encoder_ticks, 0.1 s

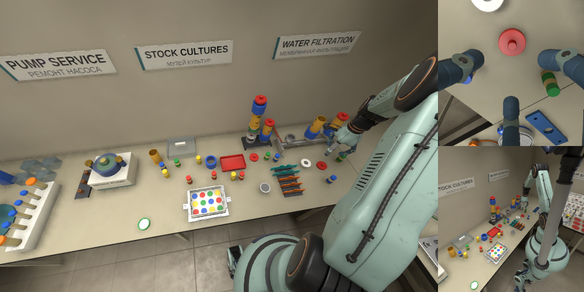R joints 45 40 92 6 44 18, 382 -388 144, 1 0 -100, 38 -92 0, 57, tips 0 -37 147, 31 18 146, -31 18 146. Torso joints 307. Base. Head -9 54. Camera 42 199 770, 58 -9 -81, -15 -99 0
2559,2502,3100,2119,2544,2254,57,0,-37,147,31,18,146,-31,18,146,307,0,0,2048,1950,2667

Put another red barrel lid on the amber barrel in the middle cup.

2571,2558,3087,2126,2505,2064,57,0,-37,146,32,19,146,-31,18,146,307,0,0,2048,1951,2667
